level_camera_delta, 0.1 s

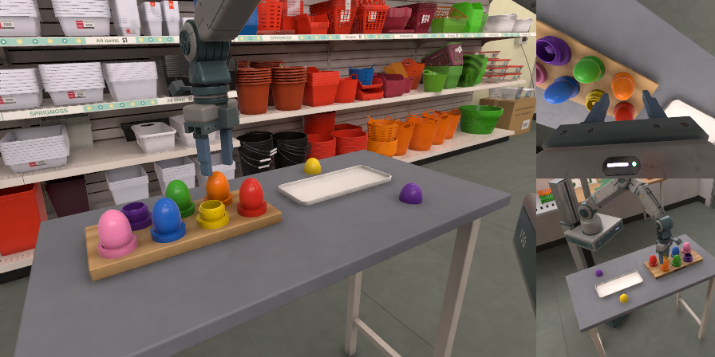R -108 201 613, 0 100 1, 46 -1 89, 60. Base. Camera 304, -1 36 93, 100 4 0

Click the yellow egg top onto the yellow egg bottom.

R524483524 B500500500
